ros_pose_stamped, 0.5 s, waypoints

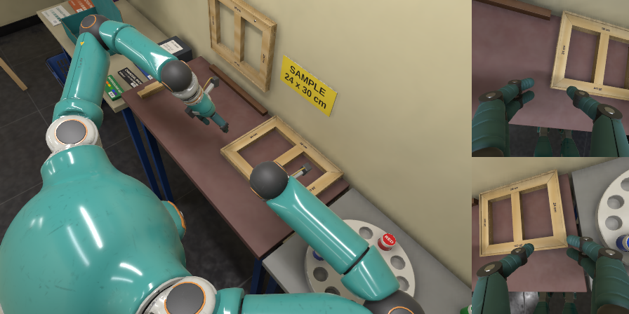R 434 -113 122, 46 14 -87, -7 -98 -20, 51, tips 0 -35 145, 12 33 146, -12 33 146. L 430 177 129, 39 -5 -92, 12 -99 11, 50, tips 0 34 146, 12 -33 146, -12 -33 147. Base. Camera 65 -372 863, 37 46 -81, 79 -62 0
right_pose: {position: {x: 0.4340, y: -0.1134, z: 0.1220}, orientation: {x: -0.966, y: 0.057, z: -0.235, w: 0.087}}
right_gripper: {position: 0.0506}
right_thumb: {thumb_x: 0.0000, thumb_y: -0.0346, thumb_z: 0.1450}
right_index: {index_x: 0.0115, index_y: 0.0330, index_z: 0.1462}
right_middle: {middle_x: -0.0115, middle_y: 0.0333, middle_z: 0.1465}
left_pose: {position: {x: 0.4300, y: 0.1767, z: 0.1291}, orientation: {x: 0.976, y: 0.072, z: 0.199, w: 0.042}}
left_gripper: {position: 0.0505}
left_thumb: {thumb_x: 0.0000, thumb_y: 0.0345, thumb_z: 0.1459}
left_index: {index_x: 0.0115, index_y: -0.0329, index_z: 0.1465}
left_middle: {middle_x: -0.0115, middle_y: -0.0333, middle_z: 0.1470}
base: {forward: 0.0000, left: 0.0000, turn_left: 0.000}

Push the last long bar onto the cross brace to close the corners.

finished: true
